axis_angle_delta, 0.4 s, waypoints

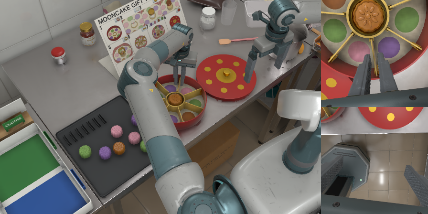R 440 -283 248, 0 0 -100, 0 -100 0, 128. L 686 -91 57, 0 0 -100, 67 75 0, 14. Camera -117 444 1159, 53 -29 -80, -49 -87 0

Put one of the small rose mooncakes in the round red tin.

right position: 0.0 0.0 0.0; rotation: -0.02 -0.39 -0.92 0.1
left position: -1.0 4.8 5.0; rotation: 0.01 -0.02 1.00 5.6; gripper: 2.8
